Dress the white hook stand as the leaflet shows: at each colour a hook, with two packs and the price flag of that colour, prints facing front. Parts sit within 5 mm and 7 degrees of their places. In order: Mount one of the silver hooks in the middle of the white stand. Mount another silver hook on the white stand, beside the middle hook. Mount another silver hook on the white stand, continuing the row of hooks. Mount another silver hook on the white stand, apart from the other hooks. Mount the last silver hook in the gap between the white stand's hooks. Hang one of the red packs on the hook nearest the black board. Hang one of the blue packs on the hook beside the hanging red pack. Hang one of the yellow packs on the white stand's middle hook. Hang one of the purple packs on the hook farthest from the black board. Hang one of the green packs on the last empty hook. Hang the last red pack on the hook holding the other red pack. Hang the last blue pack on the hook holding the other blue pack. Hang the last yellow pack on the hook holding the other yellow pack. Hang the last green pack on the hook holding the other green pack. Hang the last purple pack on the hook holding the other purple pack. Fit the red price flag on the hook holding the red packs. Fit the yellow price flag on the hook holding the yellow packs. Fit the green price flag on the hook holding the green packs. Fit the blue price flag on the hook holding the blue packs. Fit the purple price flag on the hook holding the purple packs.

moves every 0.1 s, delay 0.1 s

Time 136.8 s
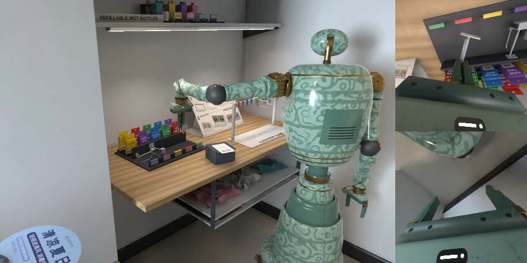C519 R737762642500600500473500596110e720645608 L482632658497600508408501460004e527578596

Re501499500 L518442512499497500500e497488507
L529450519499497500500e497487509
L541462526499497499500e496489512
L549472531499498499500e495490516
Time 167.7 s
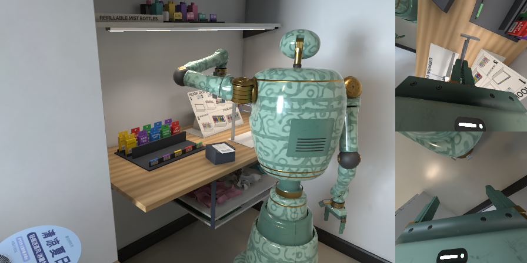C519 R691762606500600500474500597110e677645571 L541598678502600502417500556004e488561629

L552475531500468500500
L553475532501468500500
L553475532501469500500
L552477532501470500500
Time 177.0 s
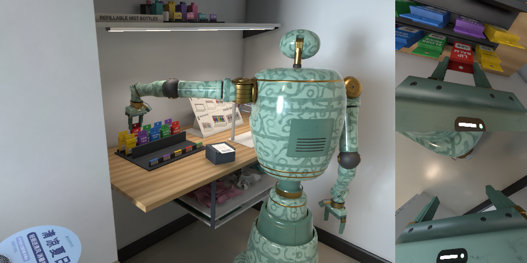C519 R691762606500600500474500597110e677645571 L419637658487598513431500428054e477573601

L505439501
L515441501
L528449501499501500500
L544464502
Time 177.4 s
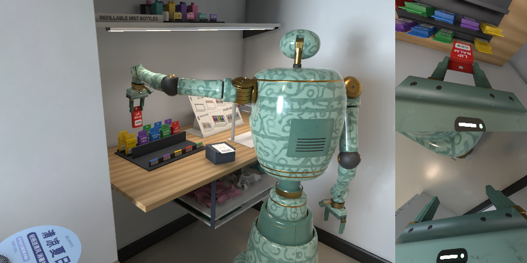C519 R691762606500600500474500597110e677645571 L423613658486598514431500428054e476568596

L556479502
L563492502
L567500503500501498500
L568504503
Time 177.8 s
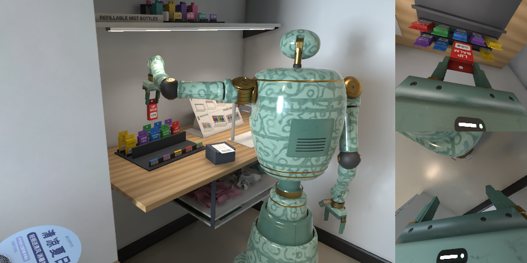C519 R691762606500600500474500597110e677645571 L443605659485598514430499428054e475570586

L568504502499501498500
L568504502
L569505502
L568505502
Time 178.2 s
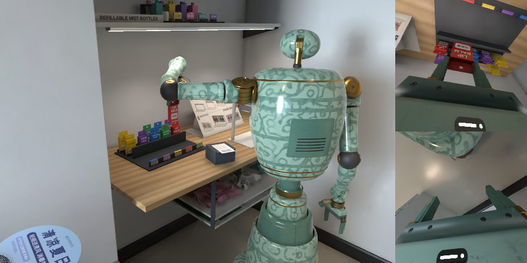C519 R691762606500600500474500597110e677645571 L471606660486598514430500429054e475571582

L568505502499501498500
L569505502
Re500499500 L568504502e502485531
L568504502
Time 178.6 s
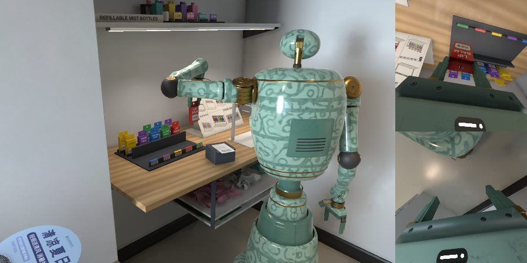C519 R691762606500600500474500597110e677645571 L503608661487598513429500429054e475569590

L568503502500501499500
L569505501
L568505502
L568505502499501499500
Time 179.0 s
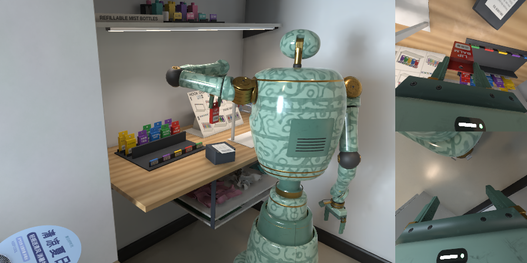C519 R691762606500600500474500597110e677645571 L532610662487598514429500430054e479560609

L568505503
L567507506
L566509511
L562512518
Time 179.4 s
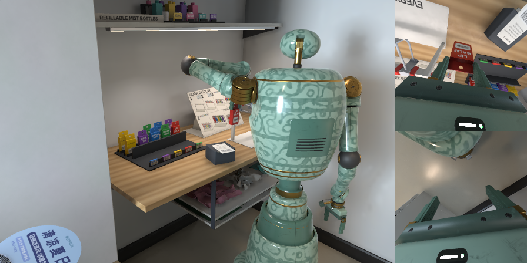C519 R691762606500600500474500597110e677645571 L560612664486598513428499430054e495550634

L558514524500501498500
L550516527
L541516527e539515526
L528512521e526514517
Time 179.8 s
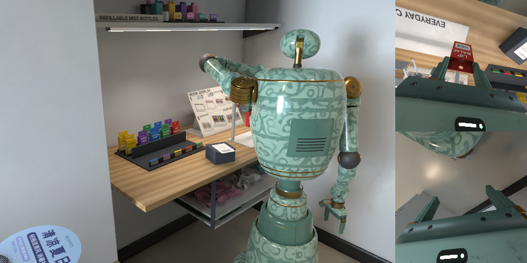C519 R691762606500600500474500597110e677645571 L582618674487598512428499431054e517549653

L517507514
L508504506
L504503502
L502501501
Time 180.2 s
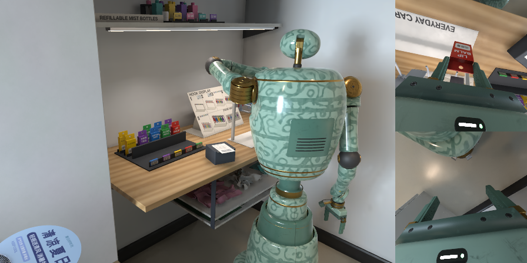C519 R691762606500600500474500597110e677645571 L589621679488598513428500431054e526553658

hold
hold
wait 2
L498501502
L496503504
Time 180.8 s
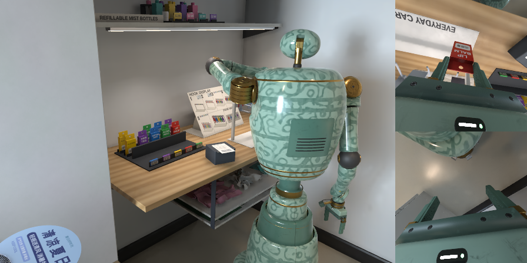C519 R691762606500600500474500597110e677645571 L589621680488598513428500431054e526554658

L493507507500500501500
L490509510
L489509511
L489507511501501500500
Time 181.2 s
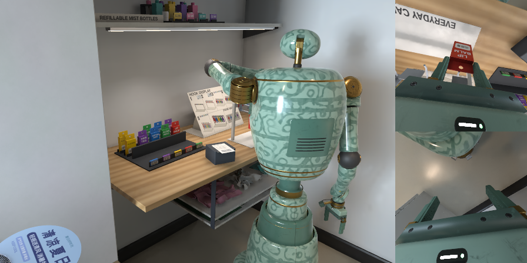C519 R691762606500600500474500597110e677645571 L586624684487598512428499431054e525556658

L489506511
L490505511
L490504511
L489502511
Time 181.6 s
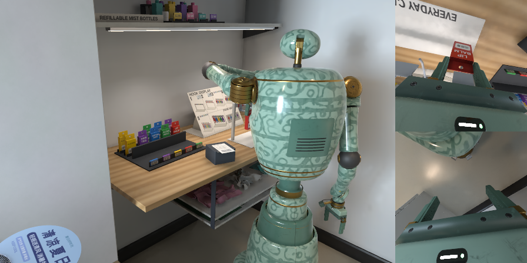C519 R691762606500600500474500597110e677645571 L581627688488598513427500432054e521559657

L487501512
L487500513
L490500511
L493500507
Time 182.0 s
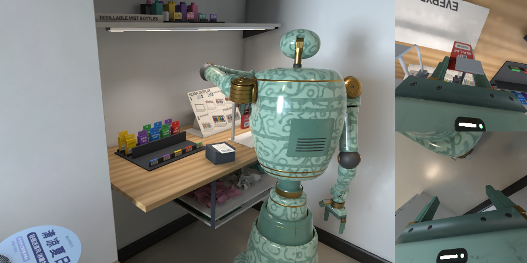C519 R691762606500600500474500597110e677645571 L576628694488598513427500432054e519561656

hold
L499499501
hold
hold
L500500499
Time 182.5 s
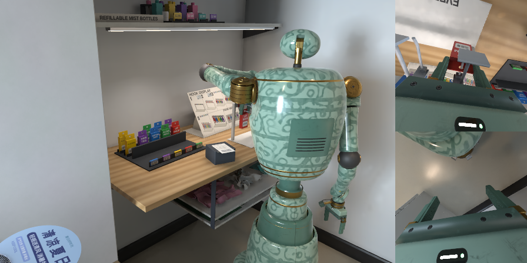C519 R691762606500600500474500597110e677645571 L575628695488598514427500432054e518562656

hold
L500500499500500500512
hold
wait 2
L500498500
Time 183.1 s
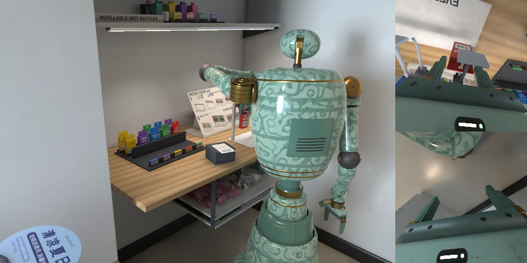C519 R691762606500600500474500597110e677645571 L575628695487598513427500432066e518562656

L500493500
L500484500
L500470500
L499458500e500476495
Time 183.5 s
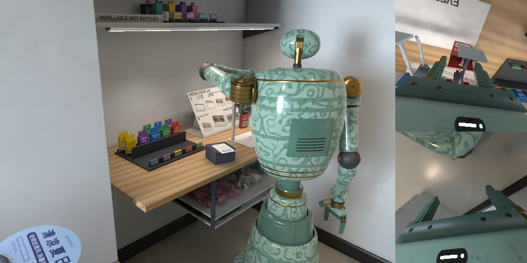C519 R691762606500600500474500597110e677645571 L575626695488598513427500432066e518560655

L496450500500499500500e499473492
L491448499e497470489
L480455498e489476485
L468468497e480487482
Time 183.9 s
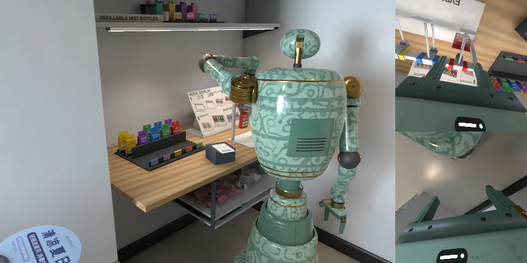C519 R691762606500600500474500597110e677645571 L573605695488598514428501431066e517548652

L455487497499499500500e470501479
L447502497
L445513496
L446517495
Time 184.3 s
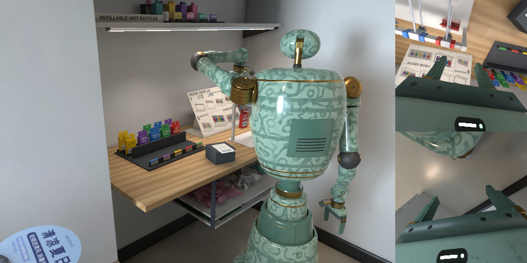C519 R691762606500600500474500597110e677645571 L555597694488598513428500431066e505547643

L446519495
L446519496500499500500
L446519496
L447519495
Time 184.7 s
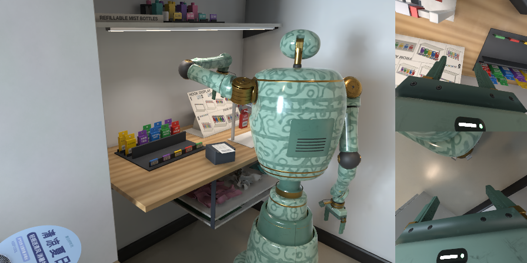C519 R691762606500600500474500597110e677645571 L532605693488598513428501430066e491556631

L447518495500499501500
L447518496
L447518496
L446519495
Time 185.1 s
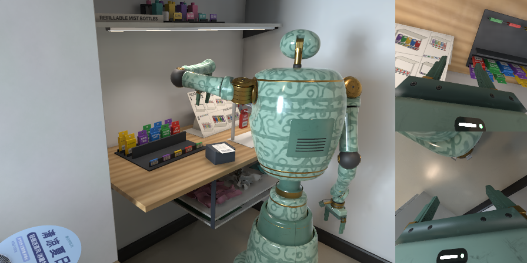C519 R691762606500600500474500597110e677645571 L509613691488598513429500430066e483564620

L446519495500499500500
L447518496
L447518496
L446518496500499501500
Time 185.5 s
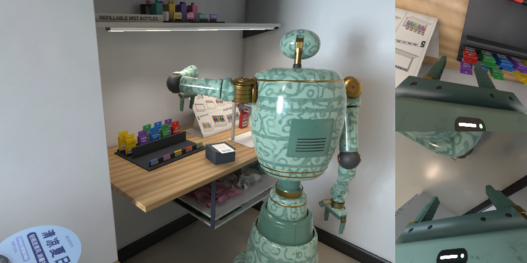C519 R691762606500600500474500597110e677645571 L486621690488599512430501429066e479569611

L447518496
L448518496
L450517496
L454515497
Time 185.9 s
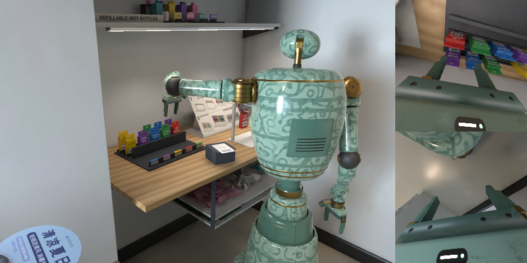C519 R691762606500600500474500597110e677645571 L463630688488599512430500428066e479572610

L466511498
L479507499
L490503501
hold
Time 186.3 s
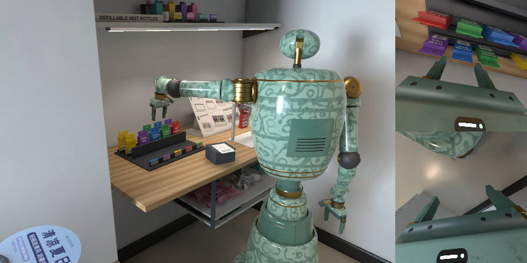C519 R691762606500600500474500597110e677645571 L447635687488599512430500428066e480574613

L500499501500499500500
L500499500
hold
hold
